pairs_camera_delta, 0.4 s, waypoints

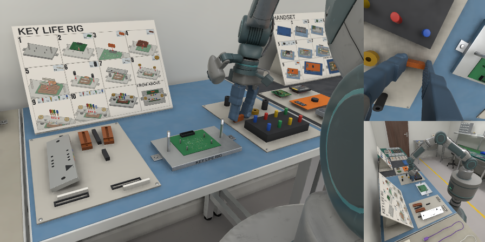R 159 -15 861, -14 92 37, -80 11 -59, 35. Base. Camera 396, 2 -89 -45

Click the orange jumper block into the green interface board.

position x=-47 y=-13 z=-43 rotation rx=+0.2 ry=-0.2 rz=-0.2 grip=-7 | base forward=+0 left=+0 turn_left=+0.0
